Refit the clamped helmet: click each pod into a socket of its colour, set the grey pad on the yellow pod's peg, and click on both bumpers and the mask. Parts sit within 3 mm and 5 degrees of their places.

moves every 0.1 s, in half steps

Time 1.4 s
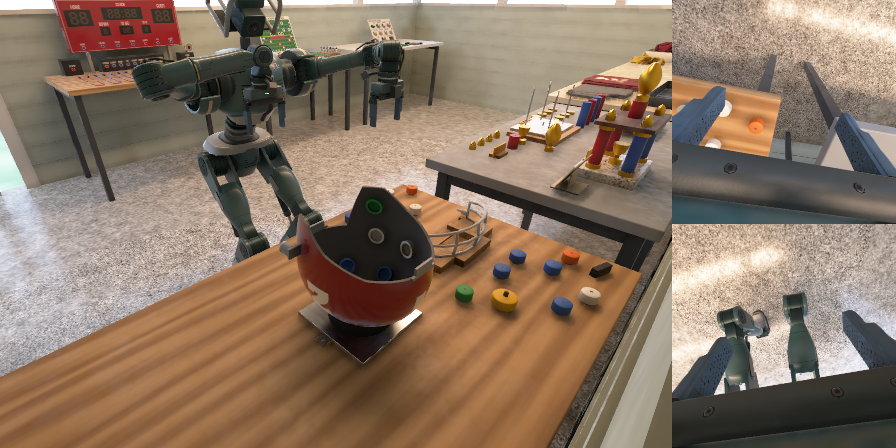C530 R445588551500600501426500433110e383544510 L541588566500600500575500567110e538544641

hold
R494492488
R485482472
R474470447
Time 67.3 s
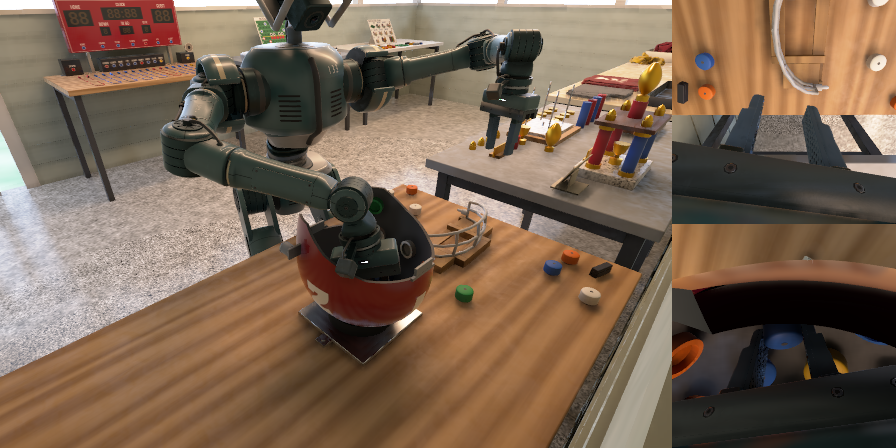C530 R519619378524596486404525509034e435554410 L593574460500600500451500587040e602530534

R503516486
R504522482
R504526479
R504526479
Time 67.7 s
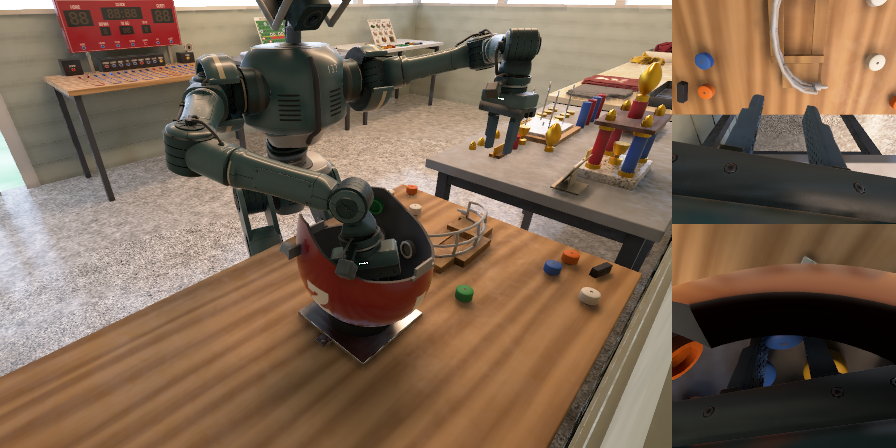C530 R518619378523596487403525509034e436554411 L592574461500600500451500587040e602530534

hold
hold
R504520484
R503514489
R501506496
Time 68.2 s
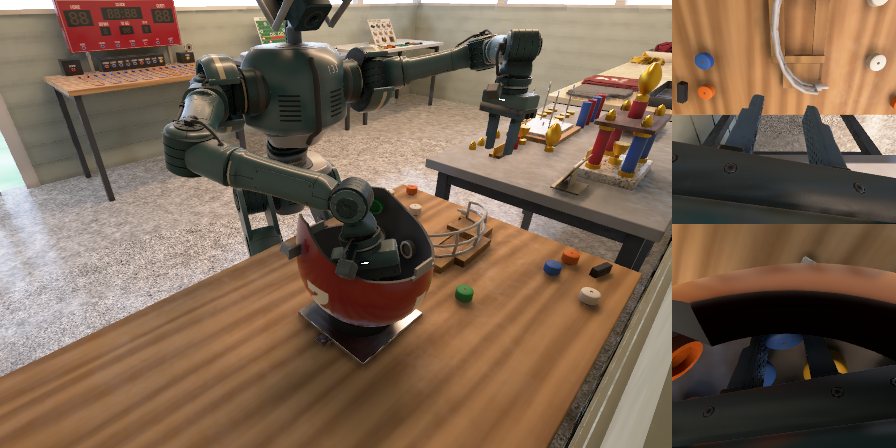C530 R518619378523596487403524509034e436554411 L593574461500600500451500587040e602530534

R501500501
R501498504
hold
hold
R500500500500500500510
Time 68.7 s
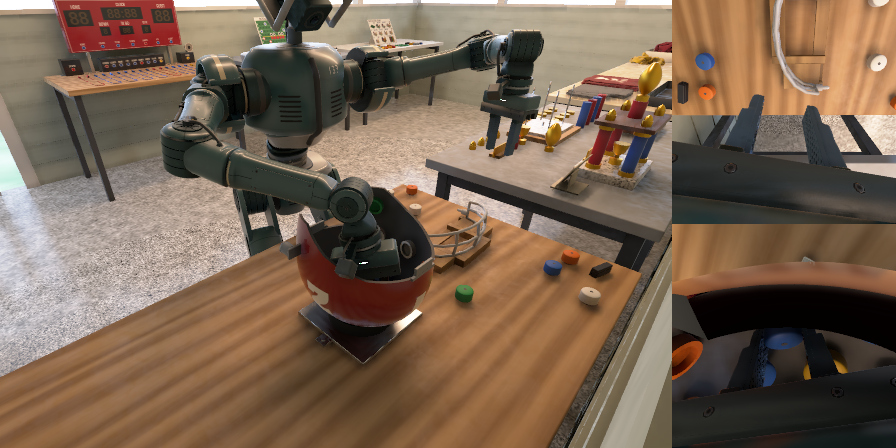C530 R518619378523596486403525509034e435554410 L593574460500600500451500587040e602530534

R499500499500500500506
hold
hold
hold
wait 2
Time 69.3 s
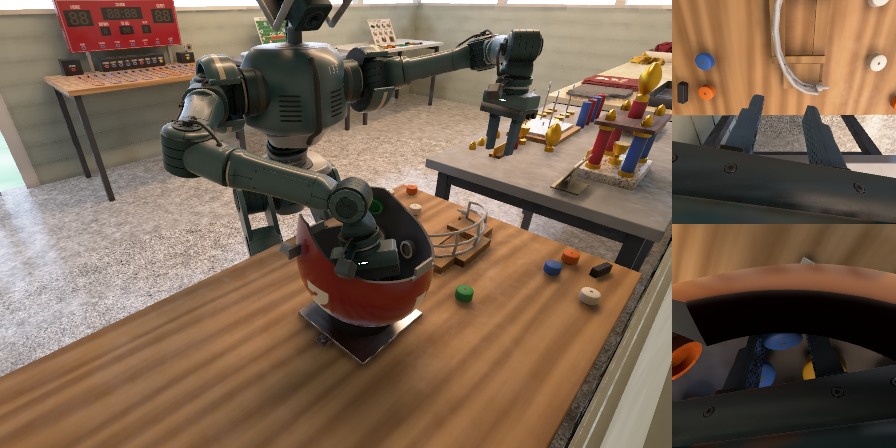C530 R518619378523596486403525509040e435554410 L593574460500600500451500587040e602530534

R497486511500500500514
R496472524501500499500
R495458534507502496500
R492446543513504493500
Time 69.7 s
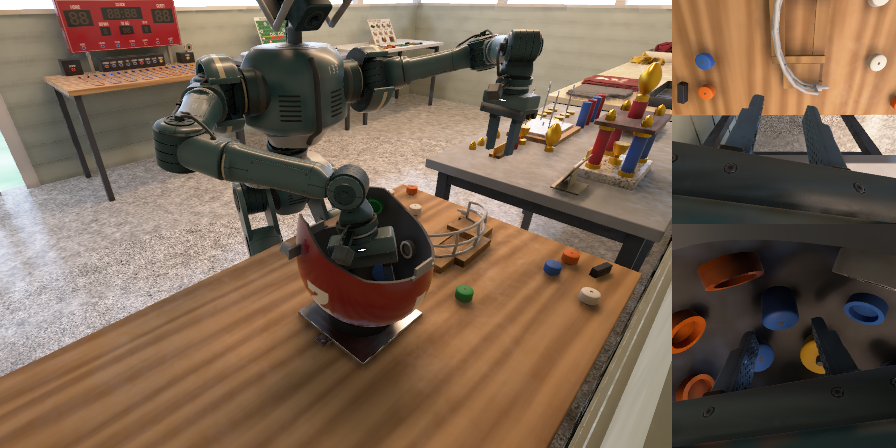C530 R517613383525596488404526510054e432551410 L593574460500600500451500587040e602530534

R492430551515504490500
R493418560520504488500
R491408564521506487500e463464501
R490406568518506487500
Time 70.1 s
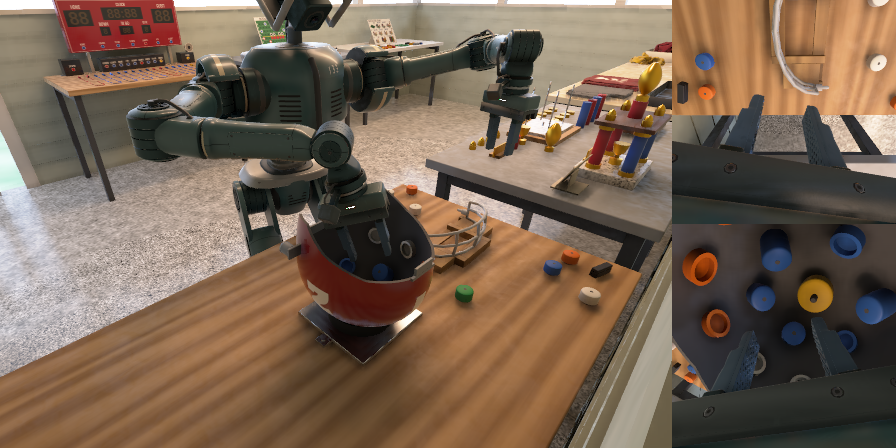C530 R515596395533594500407532517054e423545410 L593574460500600500451500587040e602530534

R489406575518506487500
R490412579520506486500
R494428586520506488500
R497450598522504491500
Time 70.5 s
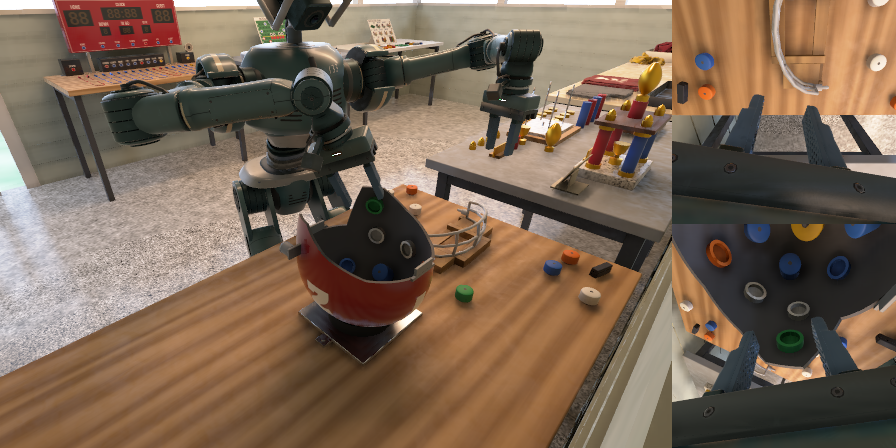C530 R513577413542590511412538527054e416539411 L593574460500600500451500587040e602529534

R500484603525504497500
R505520602526504502500e507506498
R507554596526504508500
R506576589526506511500
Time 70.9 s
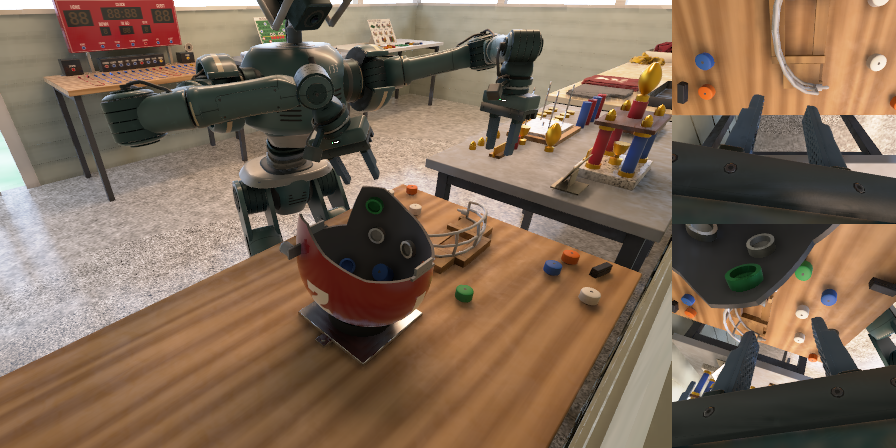C530 R514580435542587526412531536054e417541411 L593574460500600500451500587040e602529534

R506588578524506512500
R507594571523506511500
R507598565521506512500
R508598561521508512500e534550502
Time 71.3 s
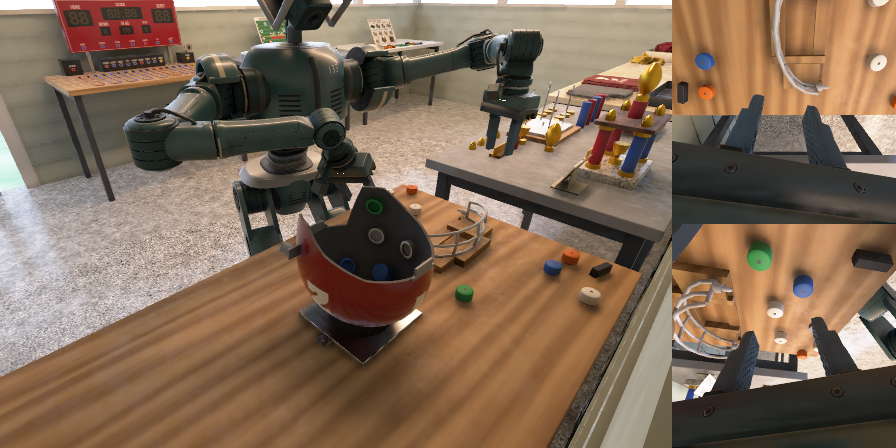C530 R515600451535585539412515545054e423552410 L593574460500600500451500587040e602529534

R512596556519508512500
R512588551516508510500
R509570539513506507500
R507546524509504506500
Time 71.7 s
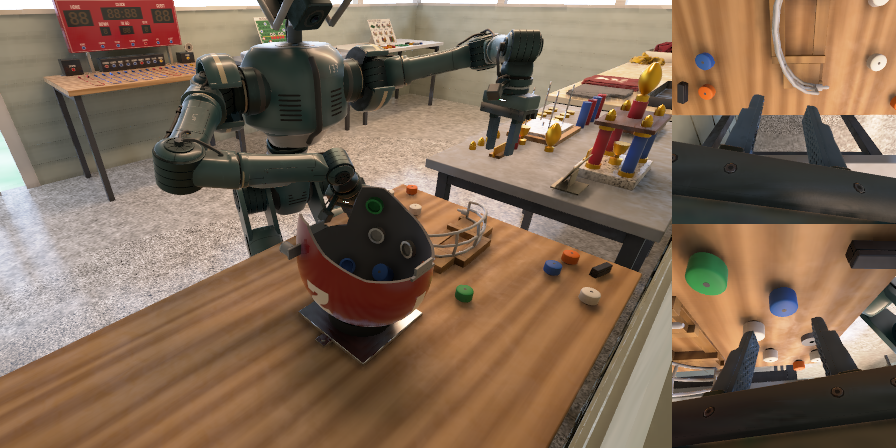C530 R517619462531582548414502551054e430563411 L593574460500600500451500587040e602529534

R504522510
R501508501501502501500
R500500500
hold
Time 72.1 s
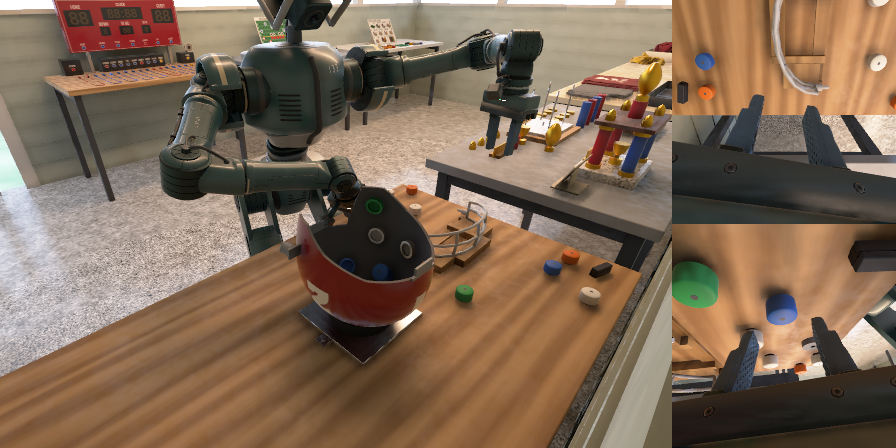C530 R518622464530582549415500552054e431565412 L593574460500600500451500587040e602529534

R501500501
R506512506
R510526513
R512536517
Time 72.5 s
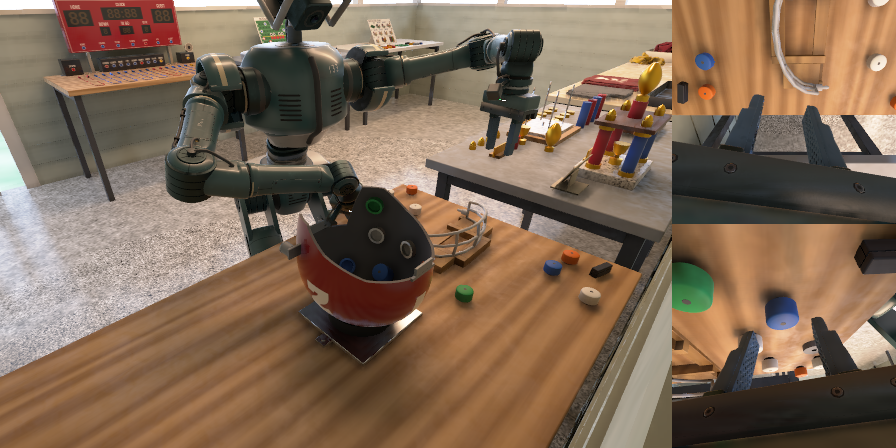C530 R520626466530582549415500552054e433566412 L593574460500600500451500587040e602529534

R512538517
R509532517
R506524511
R503512506499500499500
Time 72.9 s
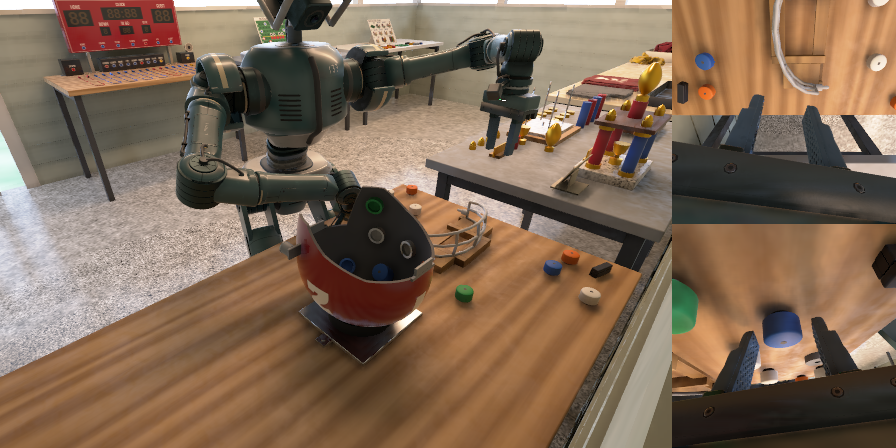C530 R521632469530582549415500552054e436571414 L593574460500600500451500587040e602529534

R501504501
hold
R500500500
R500500500500500500460
R500500500500500500460
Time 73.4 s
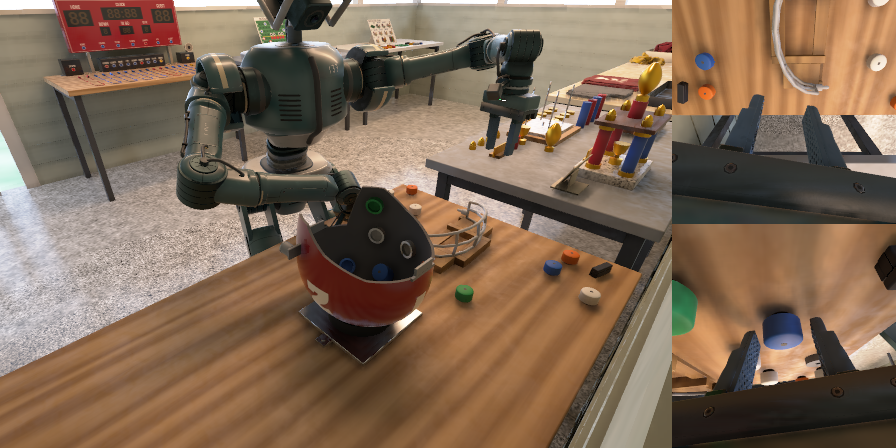C530 R521632469530582549415501552047e437571414 L593574460500600500451500587040e602529534

R500500500500500500460
R500500500500500500460
R500500500500500500465
hold
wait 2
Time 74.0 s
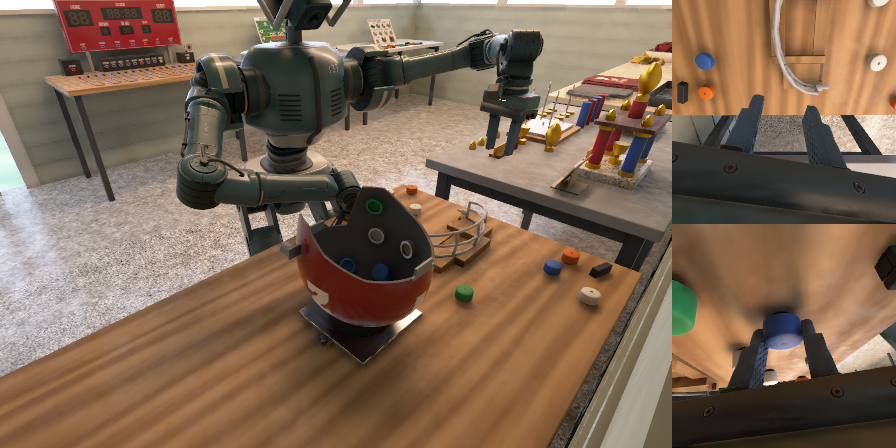C530 R521632469530582549415501552034e437571414 L593574460500600500451500587040e602529534

R497478497499500501500
R493452490497502506500
R478426473493506510500e488436483
R462412455489510514500
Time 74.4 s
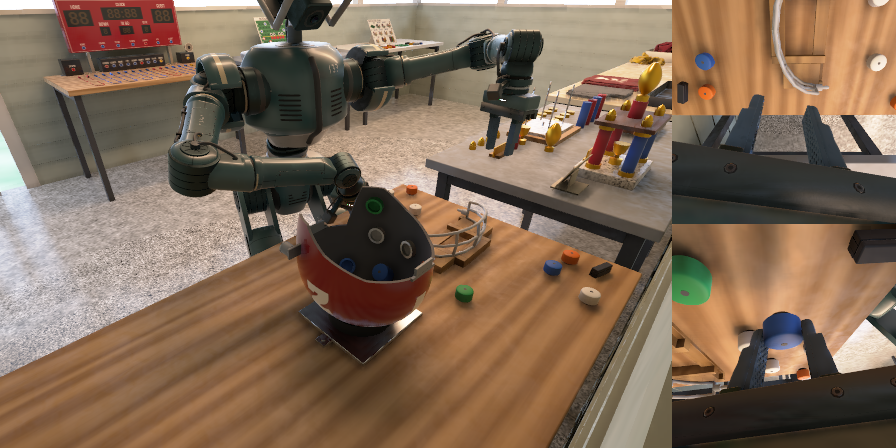C530 R518620465527585544416498555034e435563412 L593574460500600500451500587040e602529534

R451406441485512516500
R445410433485512516500
R444414426485512516500
R445420422483514517500
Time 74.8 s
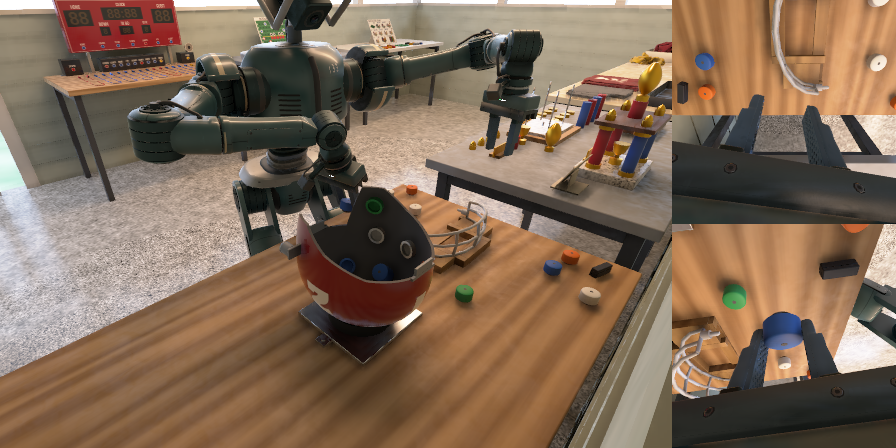C530 R506601450521593531422496563034e424547410 L593574460500600500451500587040e602529534

R448426410482516516500
R455436403480516514500
R473454396480516514500
R490478390482516513500e501472504
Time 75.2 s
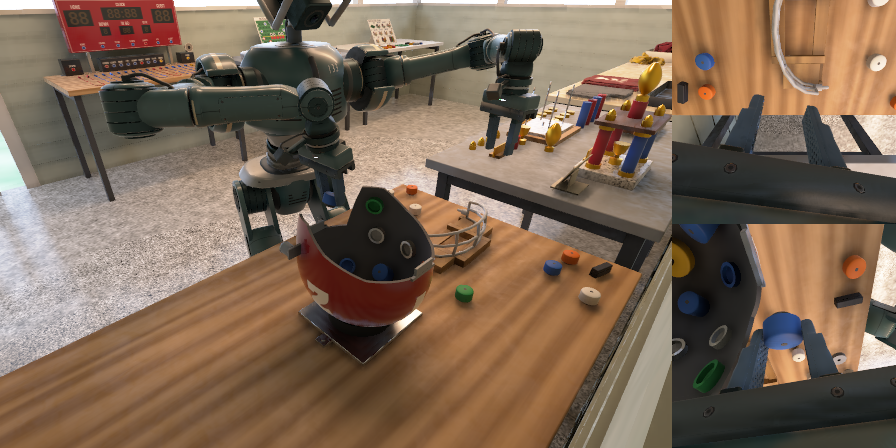C530 R498589428514598516431498573034e416537411 L593574460500600500451500587040e602529534

R508510388482516513500e520486500
R521534389480516512500e540498496
R528558391478514512500
R527572398478510512500
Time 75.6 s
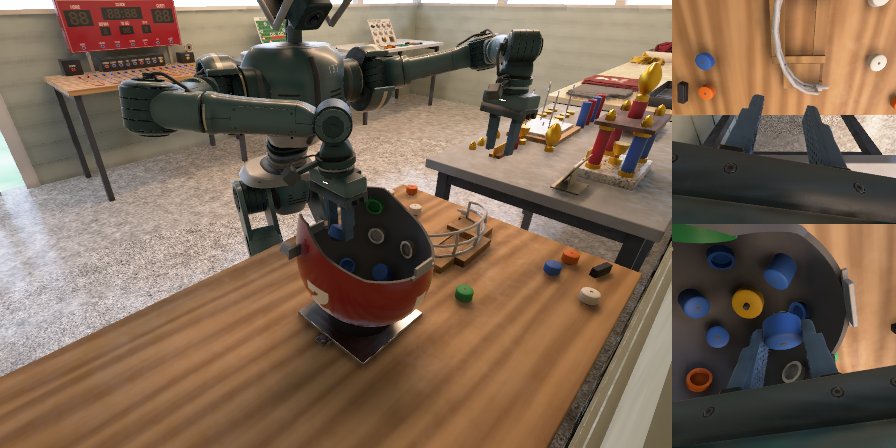C530 R503597404505600500440503580034e423536411 L593574460500600500451500587040e602529534

R521584409475508515500
R514586419471506516500
R505570441472502515500
R498548465479498513500
